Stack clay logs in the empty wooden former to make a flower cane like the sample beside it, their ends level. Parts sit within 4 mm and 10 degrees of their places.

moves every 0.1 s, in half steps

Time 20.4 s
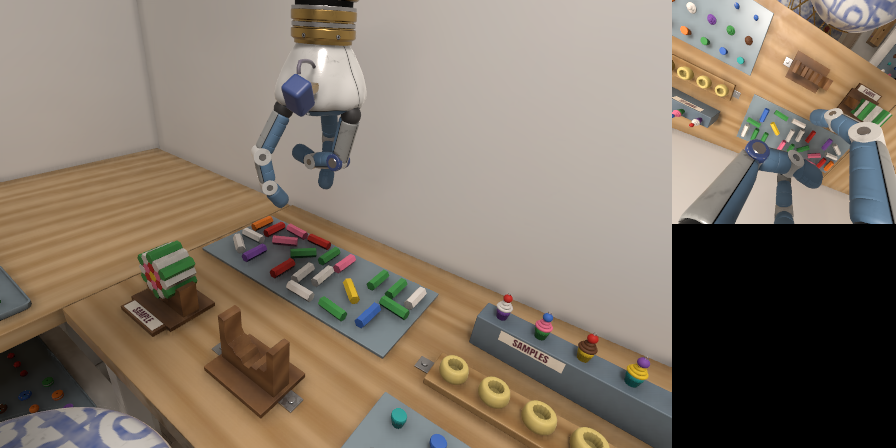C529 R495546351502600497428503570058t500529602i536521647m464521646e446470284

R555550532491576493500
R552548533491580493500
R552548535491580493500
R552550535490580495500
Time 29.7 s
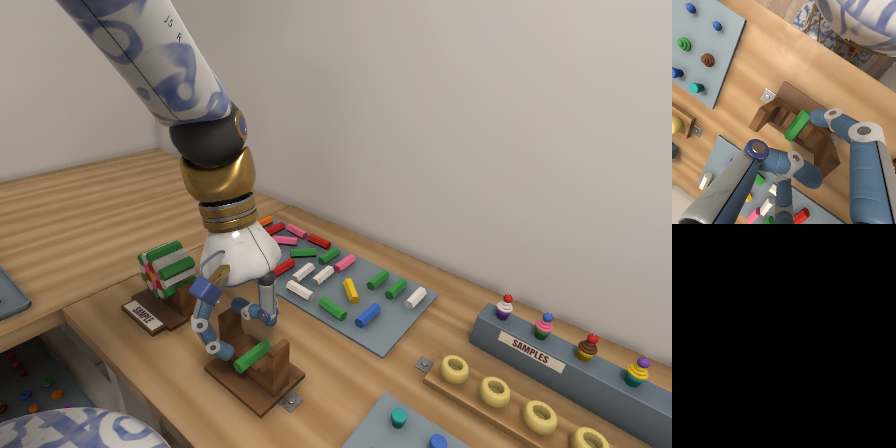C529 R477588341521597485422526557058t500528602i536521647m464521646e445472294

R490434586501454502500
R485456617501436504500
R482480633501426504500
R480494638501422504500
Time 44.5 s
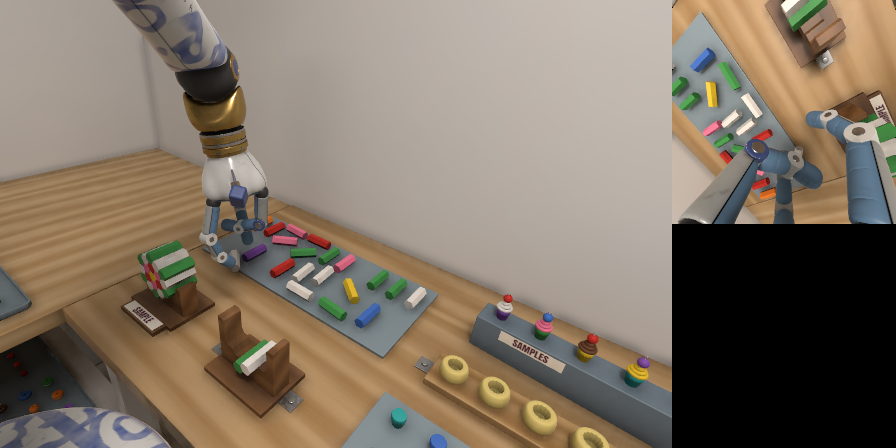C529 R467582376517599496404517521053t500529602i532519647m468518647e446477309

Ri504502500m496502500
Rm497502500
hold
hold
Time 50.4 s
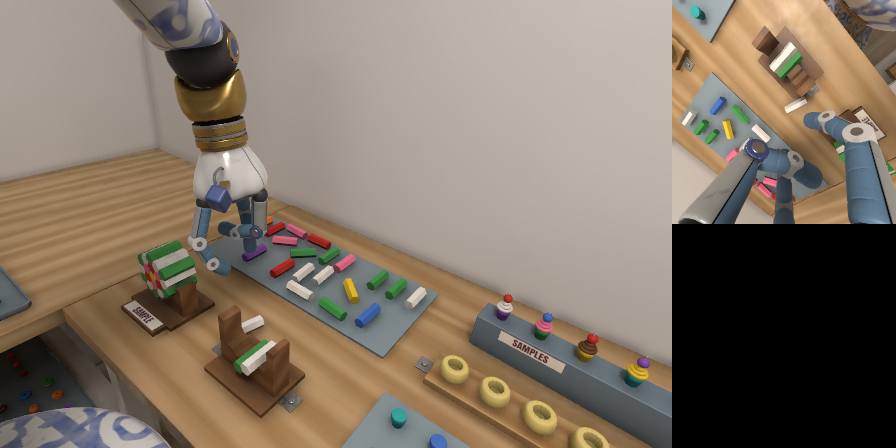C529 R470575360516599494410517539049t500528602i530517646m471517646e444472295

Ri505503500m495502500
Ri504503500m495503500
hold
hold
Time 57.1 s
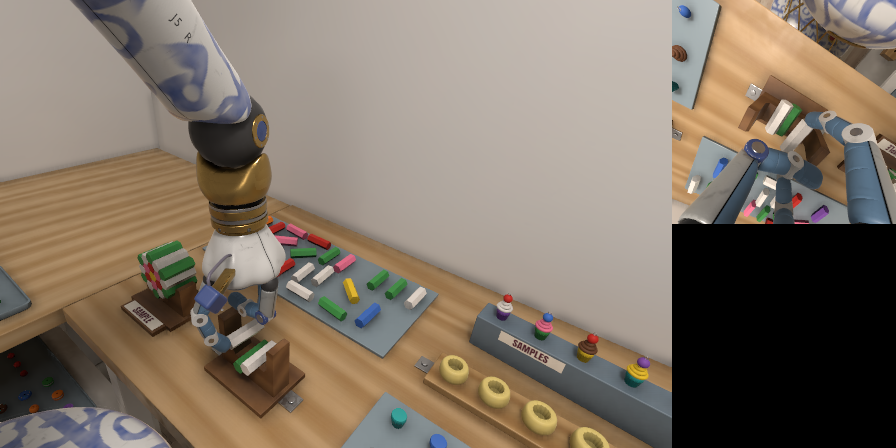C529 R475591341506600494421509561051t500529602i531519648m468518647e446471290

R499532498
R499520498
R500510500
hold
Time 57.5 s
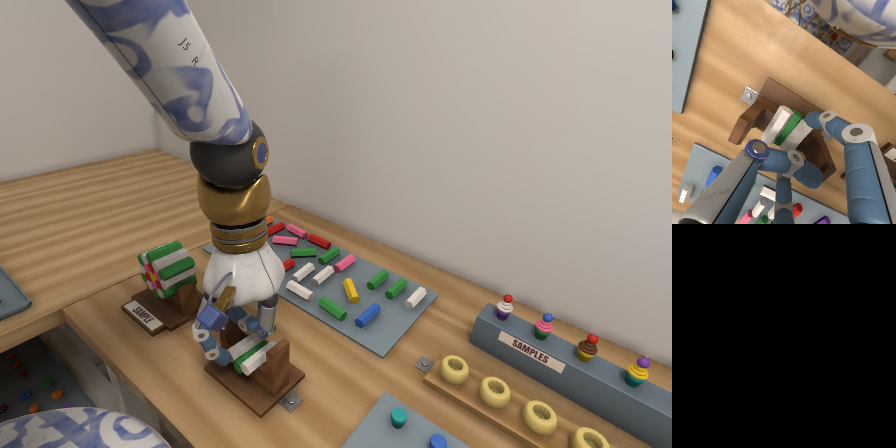C529 R475595341507600495421508561051t500528602i531519648m468518647e448472294

hold
Ri504502500m496502500
hold
Ri504503500m496503500
Ri503502500m497502500
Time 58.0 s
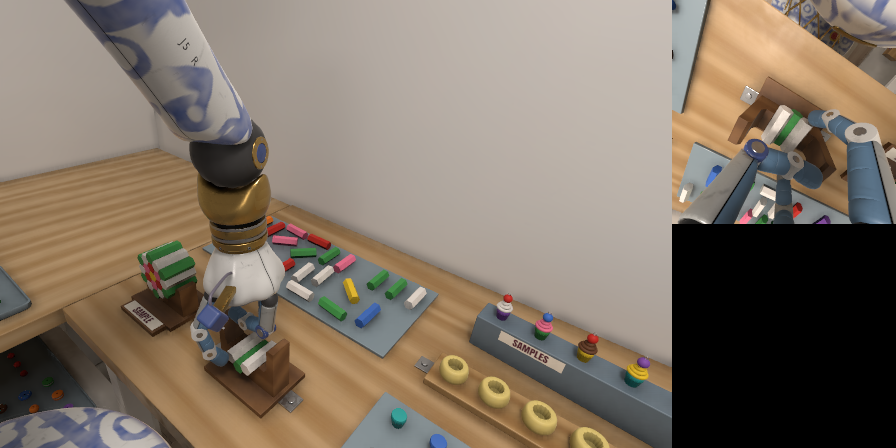C529 R475595341507600495421508561057t500528602i534521648m465520647e448472294

Rm499501500
Ri501500500
Ri501499499
hold
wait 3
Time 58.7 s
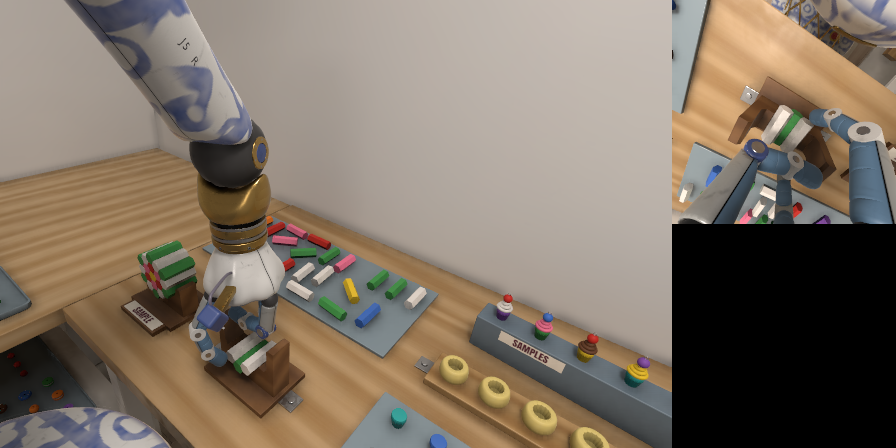C529 R475595341507600495421508561058t500528602i536520647m464520647e448472294

R500480500
R501456504
R508434518t500500499
R518426540501500502500t500499500
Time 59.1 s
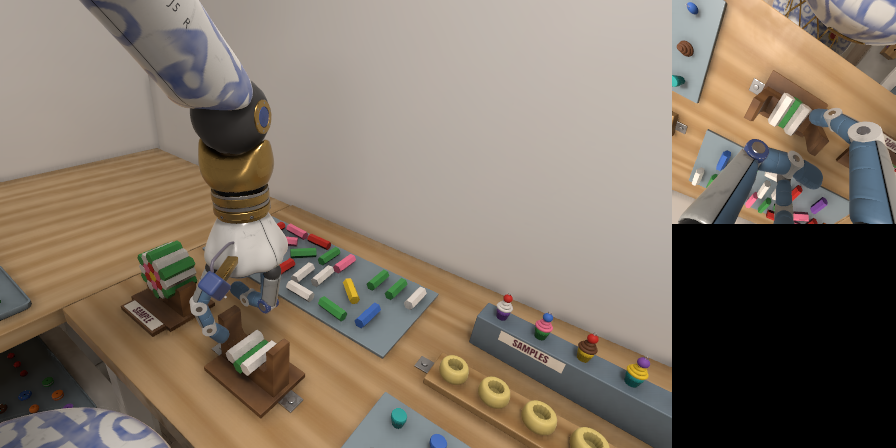C529 R476585344506600495421508561058t500528601i536520647m464520647e446471289

R531440572t500500501
R542464598501500504500
R548492615503500503500
R551512618503500503500
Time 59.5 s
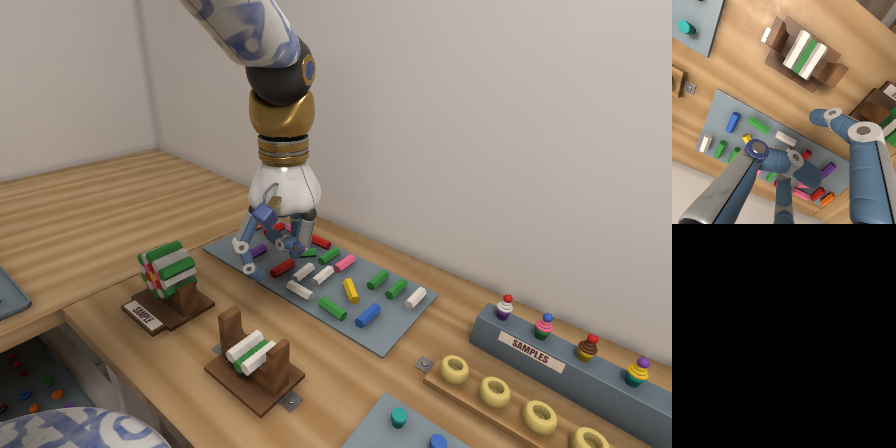C529 R485579365504600496421505561058t500528603i536520647m464520647e450474300

R549524618503500503500t500500499
R551532618505500502500
R551536616505500502500
R547538611505500502500
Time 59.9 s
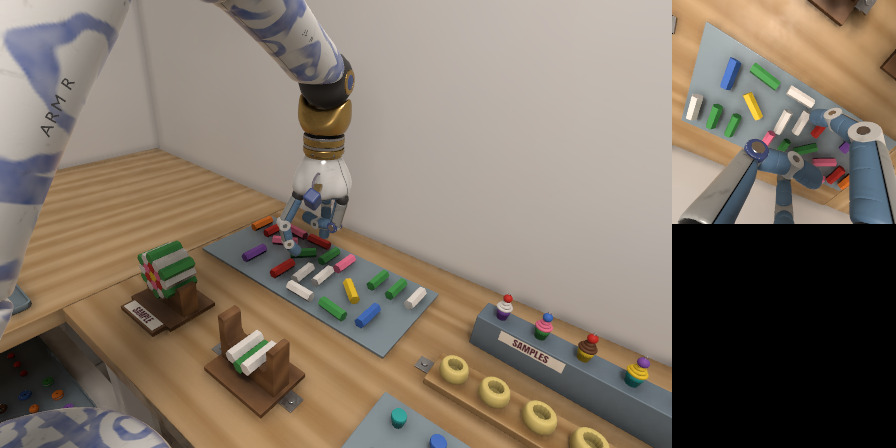C529 R495585389501600497421502561058t500528602i536520647m464520647e461487321

R542538598505500502500t500500501e532574576
R535538583
R525536559
R517536538t500500499
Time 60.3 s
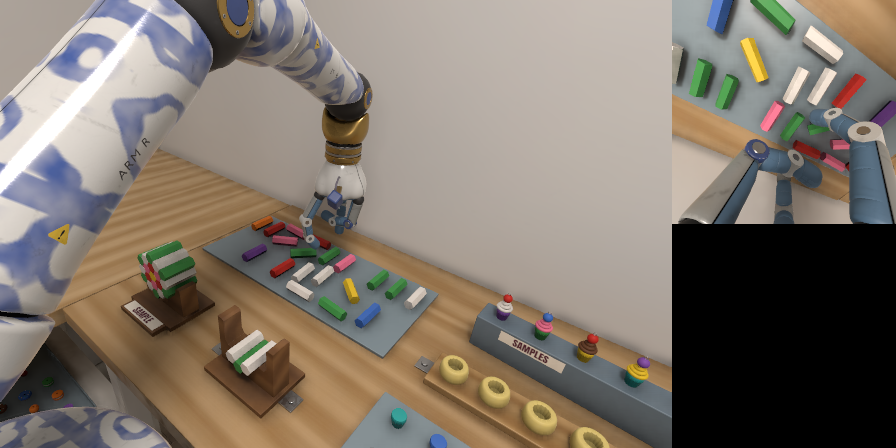C529 R502593405499600499421500561058t500528603i536520647m464520647e467502335

R508526518
R502516506
R500506500t500500501
Rt500500501
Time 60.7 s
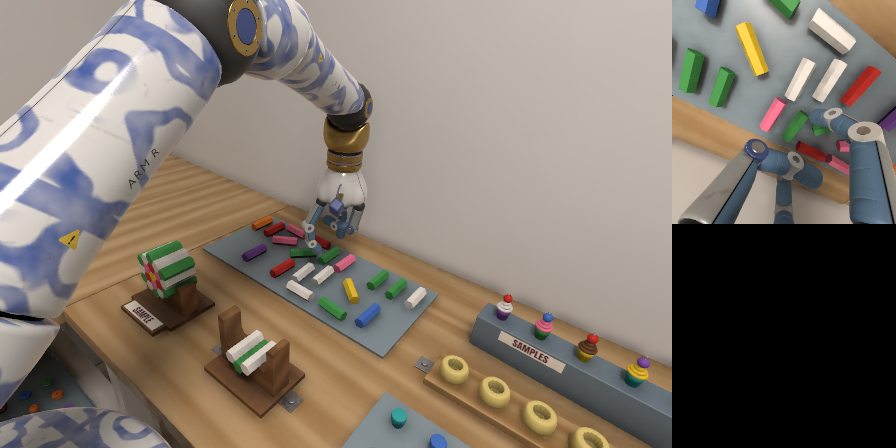C529 R502596406500600499421500561058t500529602i536520647m464520647e468505337

hold
hold
R501512502502502499500
R499526504500504500500t500500499
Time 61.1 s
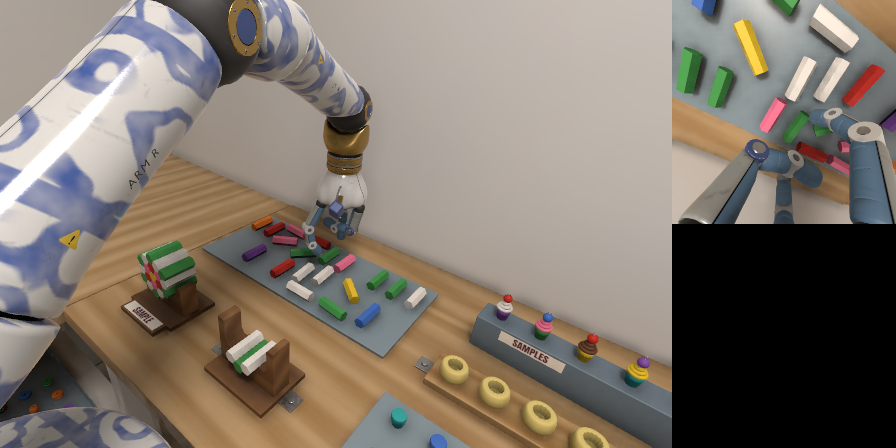C529 R502598406500600500421500562058t500529602i536520647m464520647e468505337

R499532503
R500530500t500499500
R500520500t500500501
R500512500
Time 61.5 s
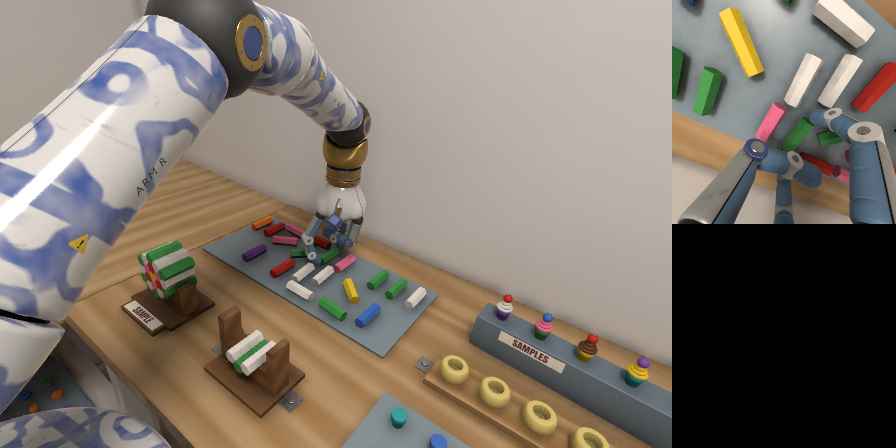C529 R502603407500600500422500562058t500528602i536520647m464520647e469508339

R500506500
Rt500500499
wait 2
Ri496498500m505497499
Rt500500501
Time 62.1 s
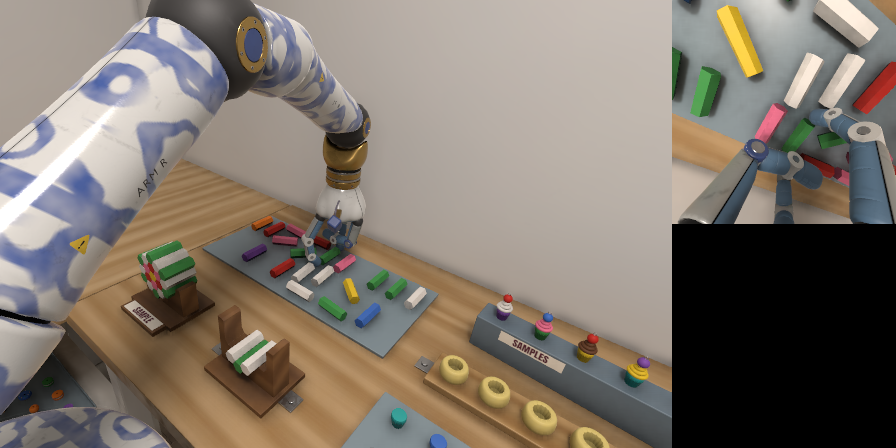C529 R502604407500600500422500562057t500528602i536520647m465520647e469508339

Ri496498500
Ri496498500m504498500
Rt500500499i496498500
Ri496498500m504499501
Ri495499499
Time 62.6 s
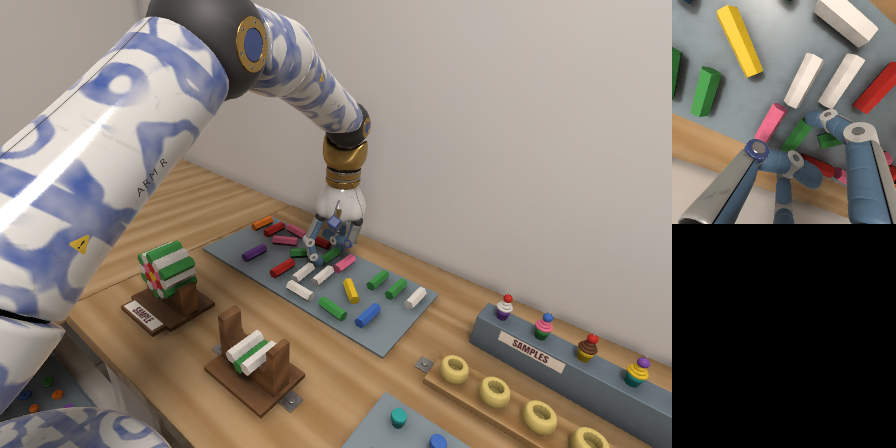C529 R502604407500600500422500562051t500528602i532518647m469517647e469508339

Rt500500501i494499499m505499500
Ri493499499m506499499
Ri492500499
Rm507500499
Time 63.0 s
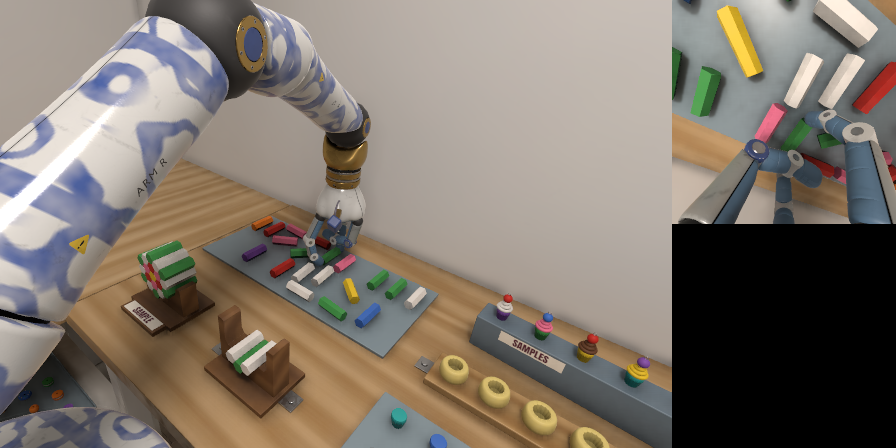C529 R502604407500600500422500562051t500528603i531518647m469517648e469508339

hold
R499498498
R498484494
R494468483
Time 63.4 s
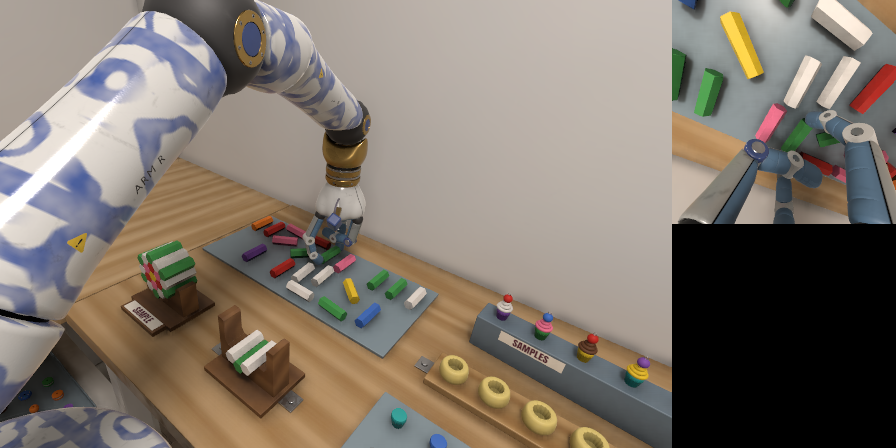C529 R502602406500600500422500562051t500529603i531518647m469518648e468507339

R486458452
R479458421
R471464398
R467472386
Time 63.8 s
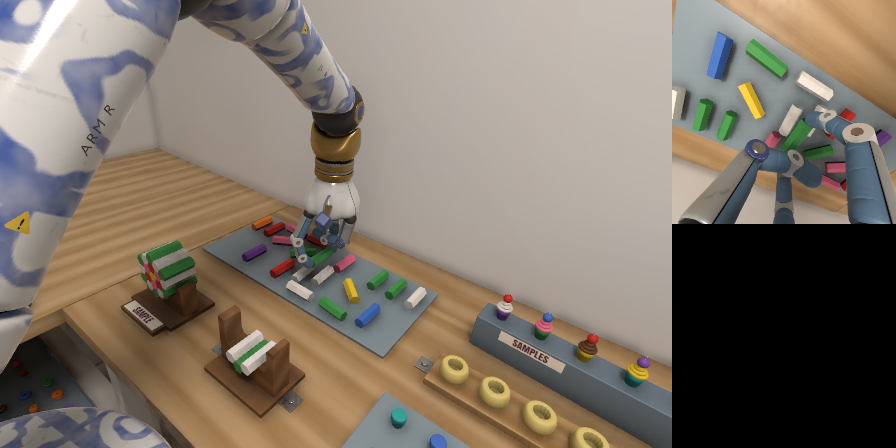C529 R497594389500600500422500562051t500528603i531518647m469518648e464493327

R466478383
R466480378
R467484380498502501500
R465488381
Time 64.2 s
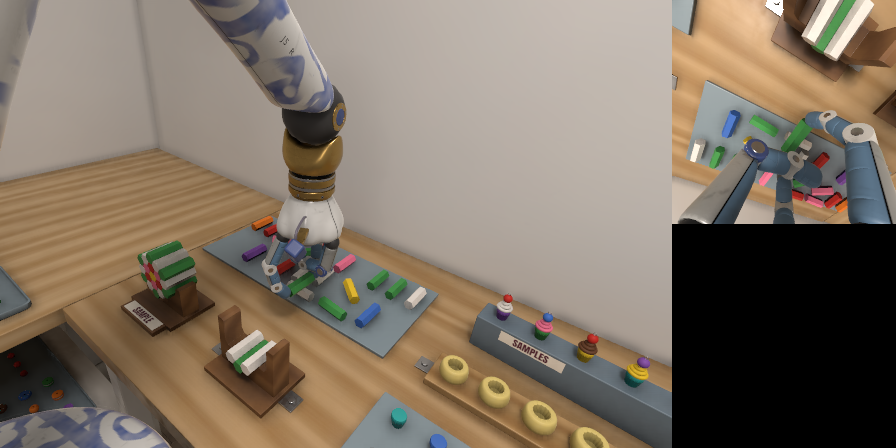C529 R490590363501600501422500563051t500529603i531518647m469518648e457479309

R467492385
R471494392
R476500407499500503500
R481506420
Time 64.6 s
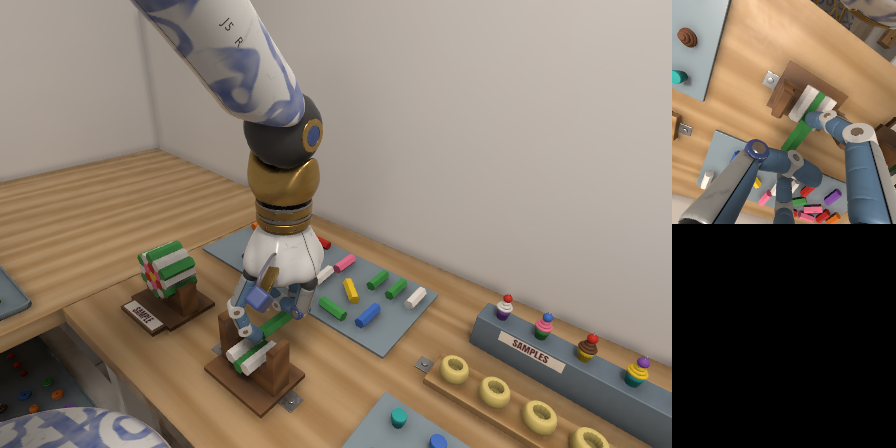C529 R484589342500600501423499563051t500529603i531518647m469518648e450472292

R488514441
R496520459
R501520478
R503516490
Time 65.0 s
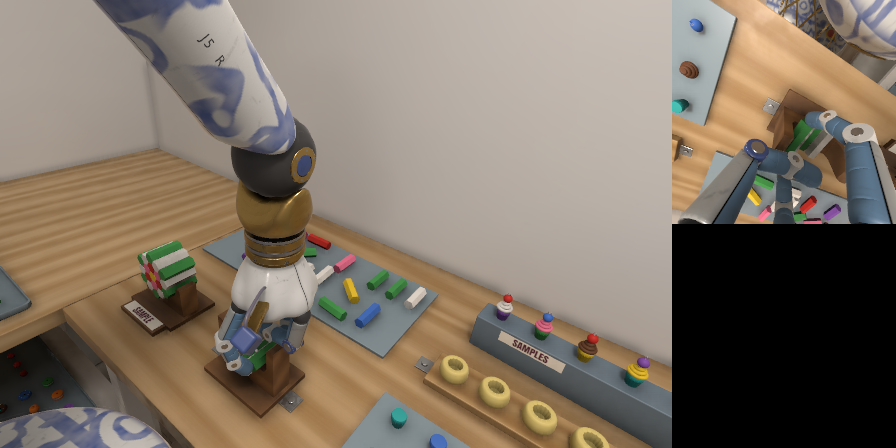C529 R484593334500600500423499563051t500528603i531518647m469518648e449471288

hold
hold
R501500502
hold
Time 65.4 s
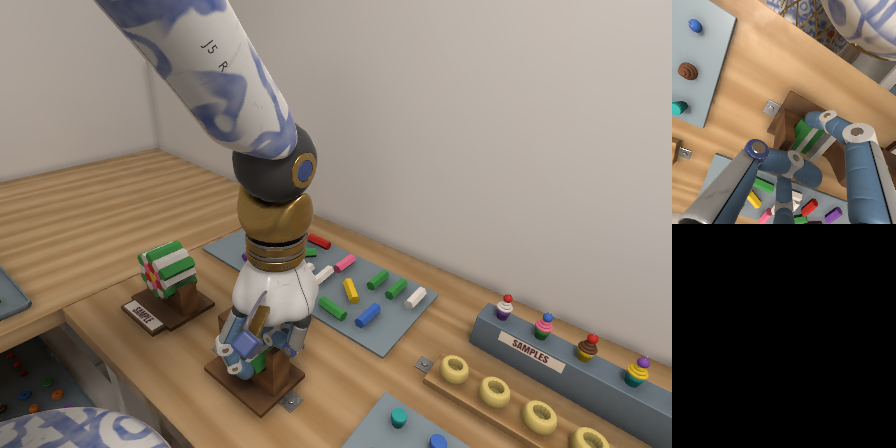C529 R484594334500600500423500563051t500529603i531518647m469518648e450471289

R500500500i504502500m496502500
hold
Ri504503500m496503500
Ri503502500m496502500
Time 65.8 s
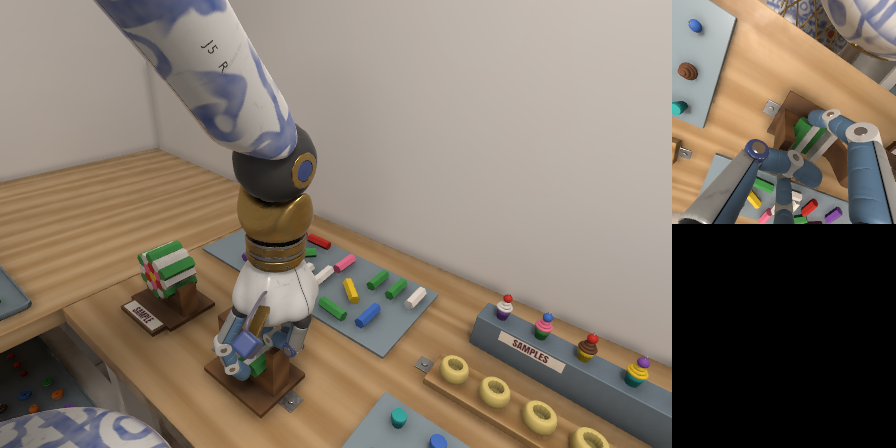C529 R484594334500600500423500563057t500528603i535521647m465520648e450471289

Rt500500499m499501499
Ri501500500
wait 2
Rt500500501
hold
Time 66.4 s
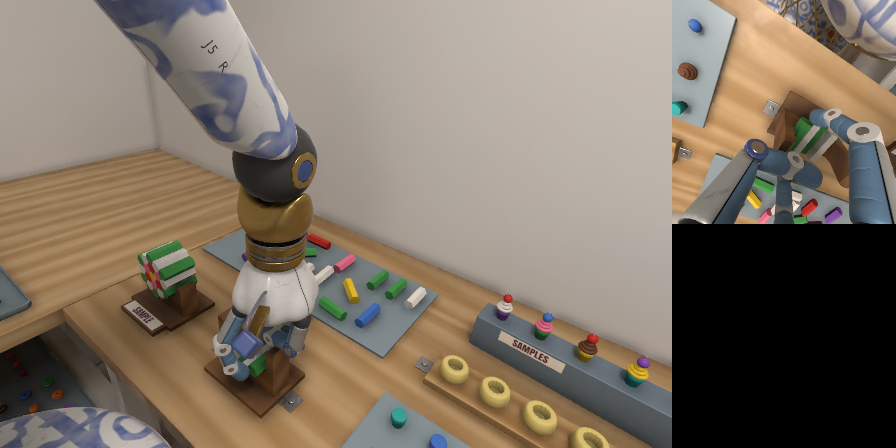C529 R484594334500600500423500563058t500528602i536521647m465520647e450471289

hold
Rt500500499
hold
R500496500
R501482502t500500501
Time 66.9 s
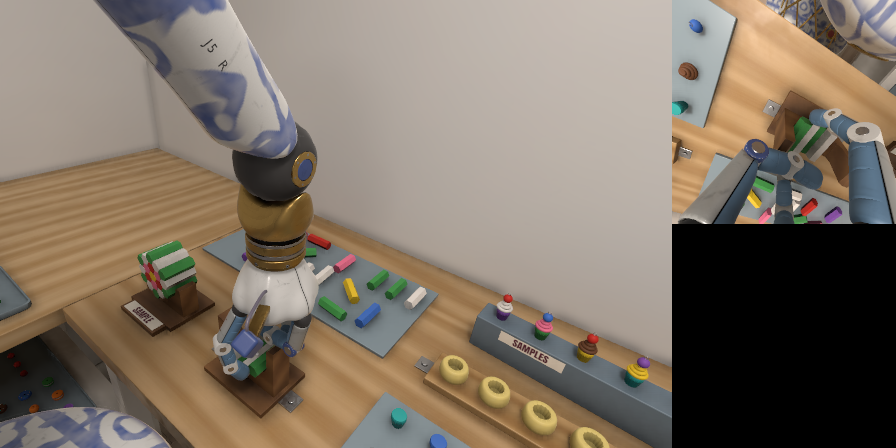C529 R484593334500600500423500563058t500529602i536521647m465520647e450471289

R500464506500502500500t500500501
R498448530500508500500
R495444559500514500500
R493458589500528500500
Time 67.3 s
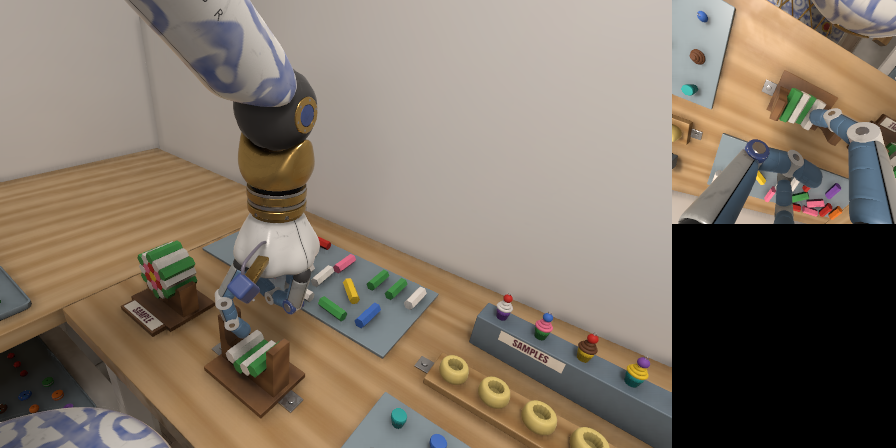C529 R483583343500600500428500569058t500529603i536521647m465520647e447471286

R491478609500540500500t500500499
R490496618500546500500
R489506620500548500500
R487512621502550499500t500500501e510536592
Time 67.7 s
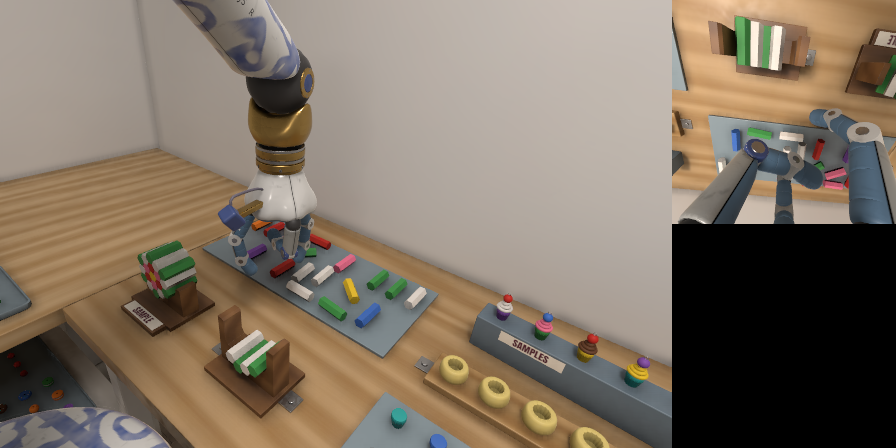C529 R480582368500600499455501589058t500529602i536521647m465521647e452475302

R487518621502550499500t500500501e502542592
R486520619502548499500
R489522620504548499500
R487524621504546499500t500500499
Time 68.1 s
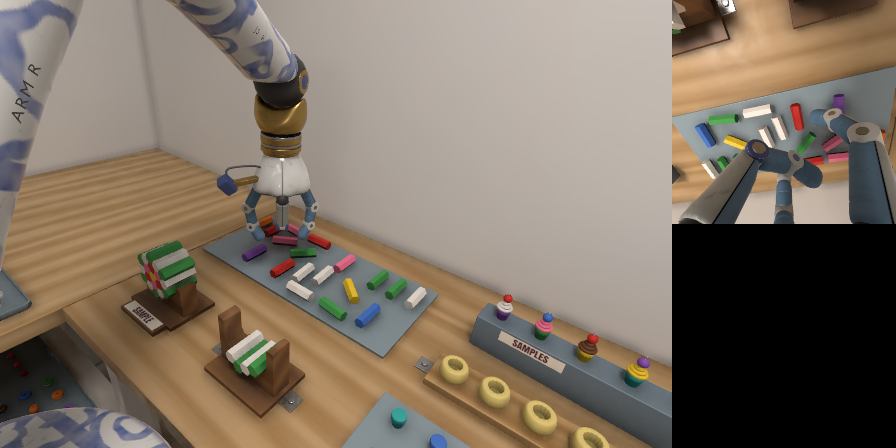C529 R477586393500600499489501599058t500529603i536521647m465521647e452485322

R489524616502542499500
R491526603502532499500
R495528584504520499500t500500501
R497528560t500500501
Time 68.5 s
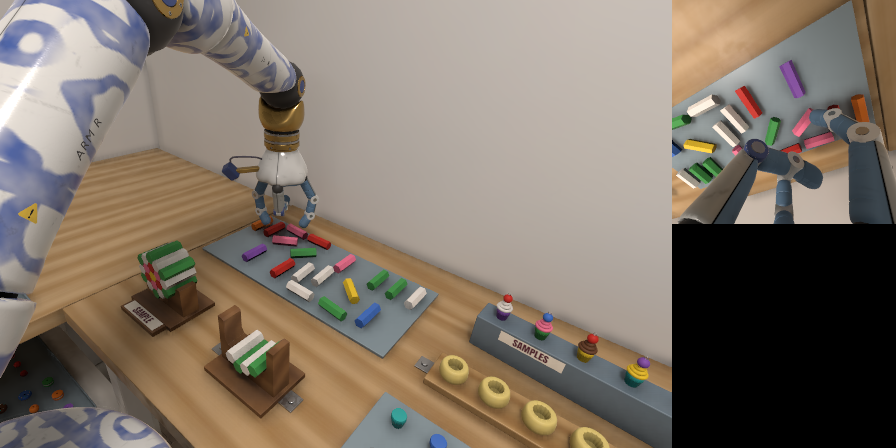C529 R475592413500600499510501600058t500529602i536521647m465521647e452500338

R500528538
R502522518503500501500
R501514504t500500499
hold
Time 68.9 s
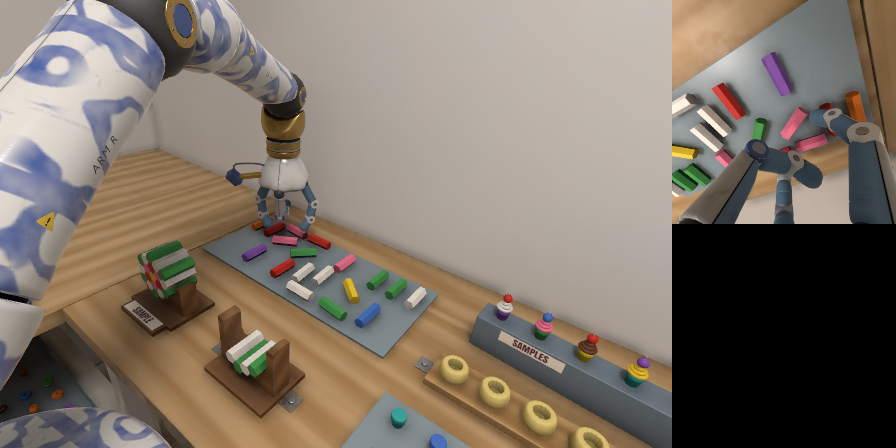C529 R475596417500600500510500600058t500529602i536521647m465521647e453506343

hold
R500500500t500500501
Rt500500501
R500502500
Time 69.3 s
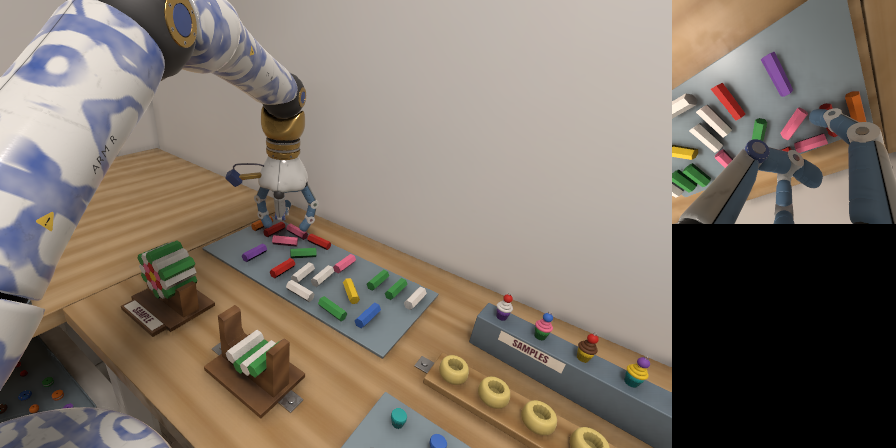C529 R475596417500600500510500600058t500529603i536521647m465521647e453506342

R499514498
R499526496t500500499
R499530498
R499530498
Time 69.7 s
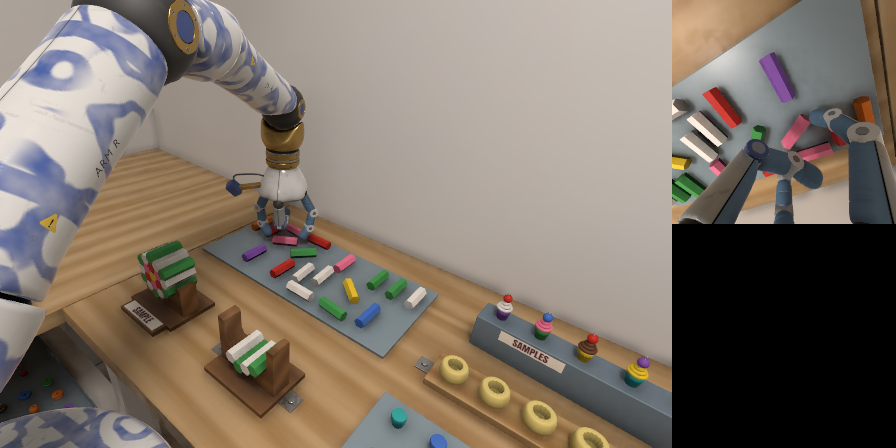C529 R475601416500600500510500600058t500529602i536521647m465521647e453507343

R502522499
R500512500t500500501
R500504500
Rt500499500
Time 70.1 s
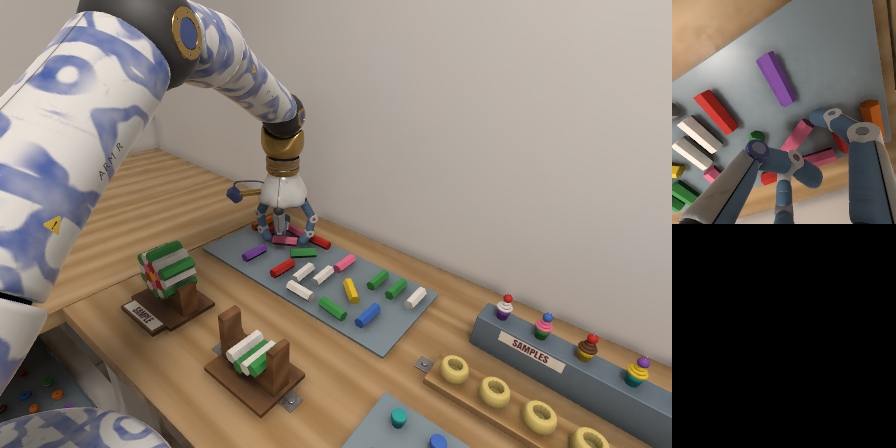C529 R475604416500600500510500600058t500528602i536521647m465521647e453508344

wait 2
Rt500500501i495497500m504497500
hold
Rm505497500
Ri497498500m504498500
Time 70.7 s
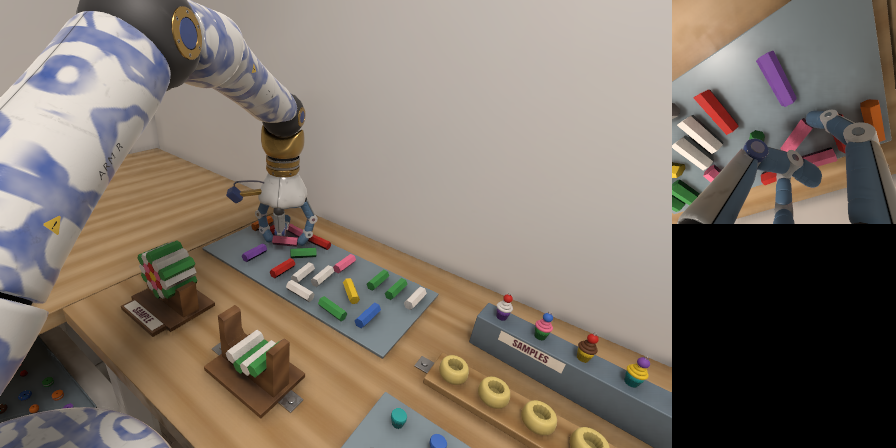C529 R475604416500600500510500600052t500528603i532518647m468518647e453508344

Rt500500499i496497499m505498500
Ri494497499m506498499
Rm507498499
Ri493499498
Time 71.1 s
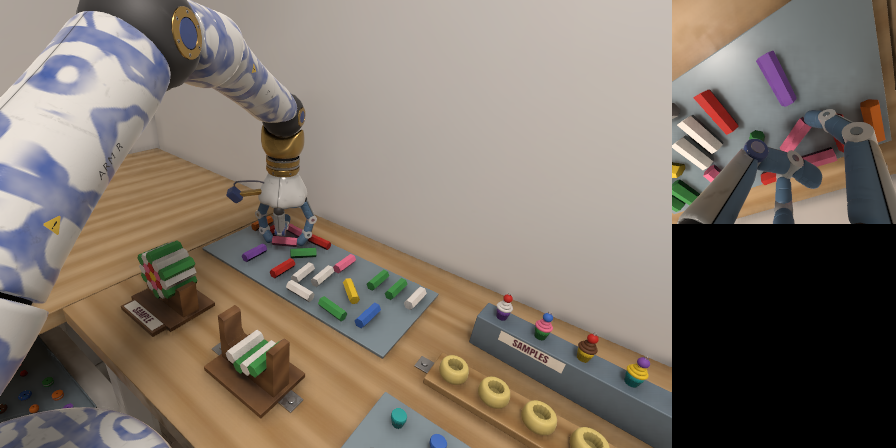C529 R475604416500600500510500600050t500528602i531516647m469517647e453508344

Ri492501498m507499498
Rm507500498
hold
hold
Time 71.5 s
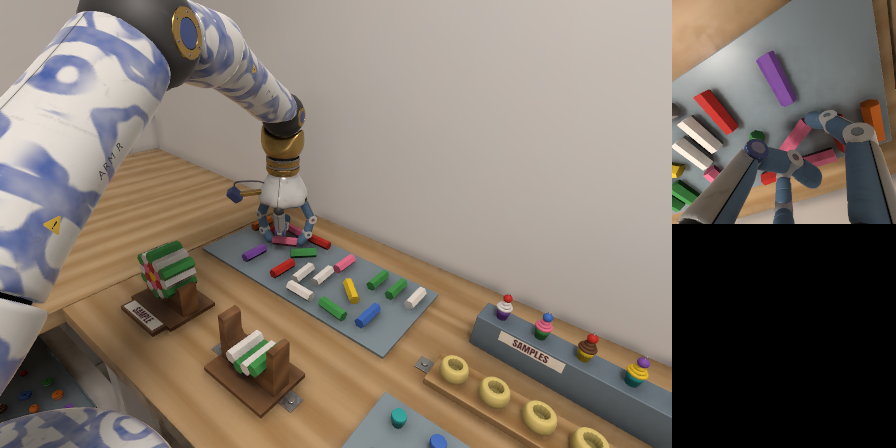C529 R475604416500600500510500600050t500528602i531518647m469517647e453508344

R499480492
R500462477500496500500
R503448440500486500500
R503446404500474500500
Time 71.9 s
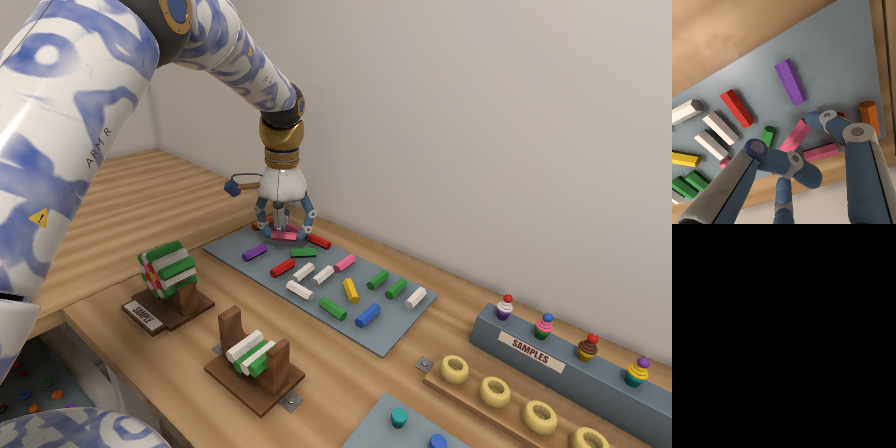C529 R475597410500600500505500600050t500528602i531518647m469518647e453501338

R503450380500460500500
R506456371498450501500
R506462371496446501500
R507466368496444499500
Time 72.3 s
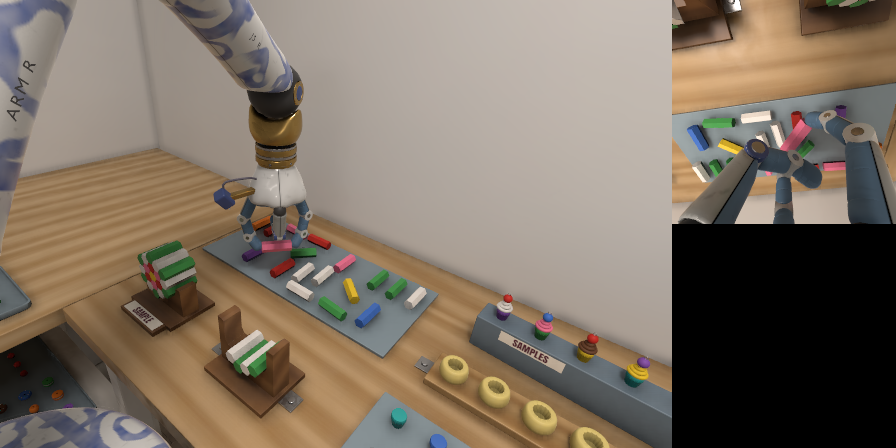C529 R477588385500600501472499596050t500528602i531518647m469518647e453483317

R506468369497444499500
R506468369498444501500
R504476372496446501500
R504490376496450501500
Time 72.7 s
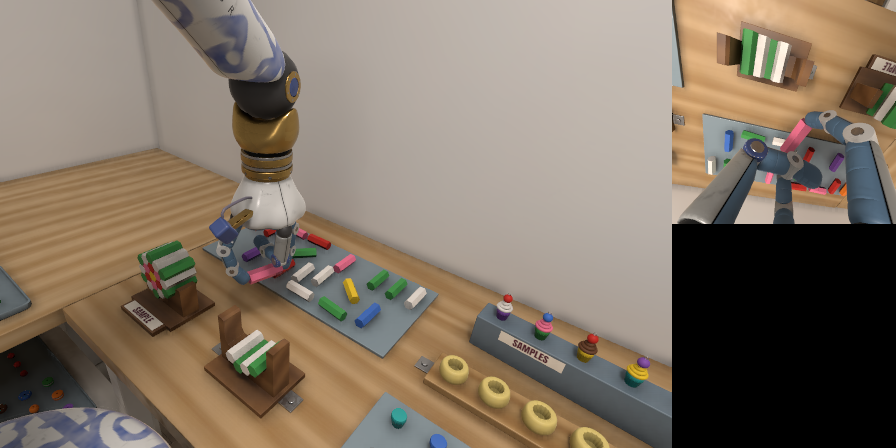C529 R478581357500600501437499577050t500528602i531518647m469518647e449473295

R503514393496462501500
R502536419498476501500
R501550453498488501500
R499550479497494499500
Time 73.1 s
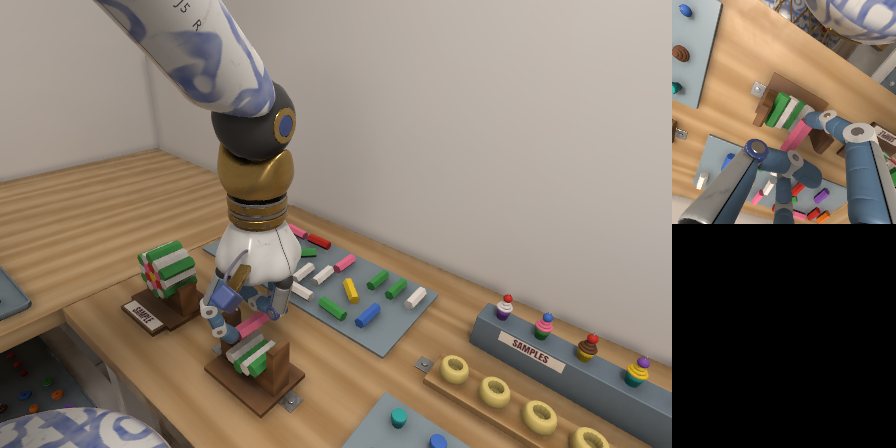C529 R478588340500600501422499563050t500528602i531518647m469517647e447471286

R500540494
R499526498
R500510500
hold
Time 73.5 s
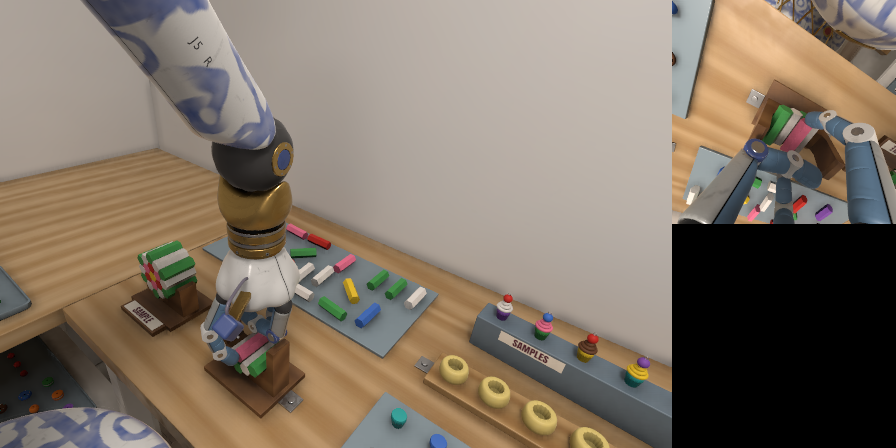C529 R478594339500600500422500562050t500528602i531518647m469517647e449472290

R500500500
hold
Ri504502500m496502500
hold
Ri504503500m496503500
Ri504503500m496503500
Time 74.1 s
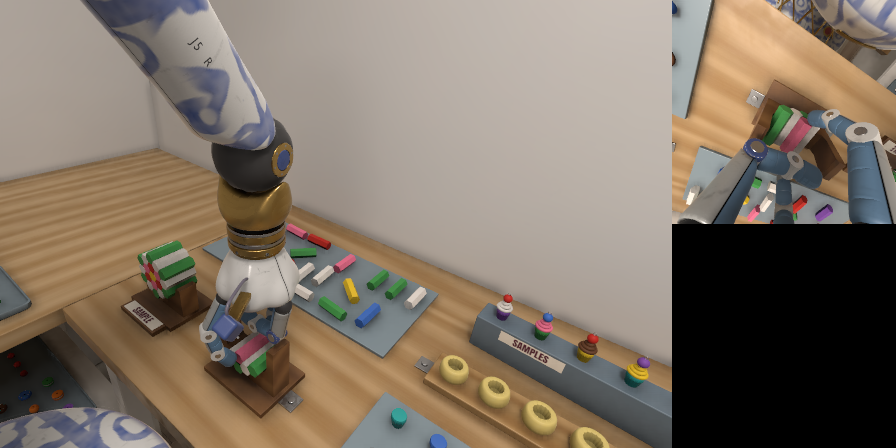C529 R478594339500600500422500562055t500528602i534520647m466519647e449472290

Ri502501500m498502500
Rm499501500
Rt500500499
hold
Rt500500501
hold
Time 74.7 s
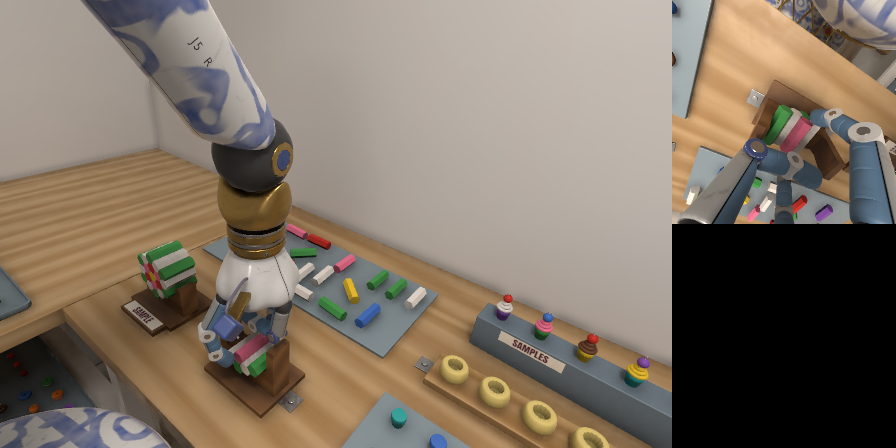C529 R478594339500600500422500562058t500528602i536521647m464521647e449472290

hold
R500482500500502500500
R503462501500506500500t500500499
R507446508500528500500
